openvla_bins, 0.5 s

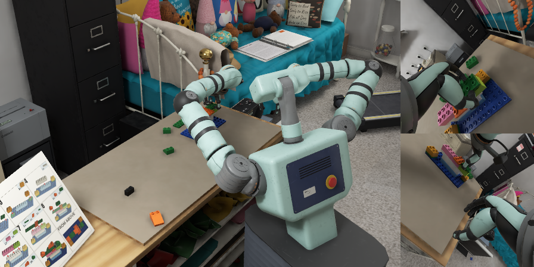R 280 -96 2045, 1 85 53, -81 -30 50, 50, tips 13 8 104, 20 71 106, 5 70 105. L 45 -105 2088, 0 85 53, 80 31 -51, 16, tips 14 -19 91, 14 -57 92, 5 -38 52. Base. Camera 1092, -1 -85 -53

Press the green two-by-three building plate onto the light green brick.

128 128 128 128 128 128 158 128 128 128 128 128 128 128 128 128 130 117 119 128 128 128 86 127 139 129 126 115 129 128 129 131 128 128 128
